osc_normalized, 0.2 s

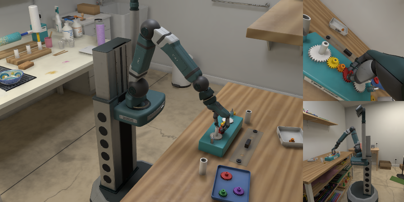R 542 -38 83, 0 0 -100, 99 -11 0, 8, tips 15 34 125, 24 57 126, 6 58 126. Base. Camera 861 -1313 925, -42 77 -48, 88 48 0

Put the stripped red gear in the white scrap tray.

[-0.004, -0.002, 0.020, 0.000, 0.000, 0.000, 1.00, 0.006, 0.088, -0.029, -0.011, -0.041, -0.017, 0.000, -0.002, -0.015, 0.000, 0.000, 0.000]
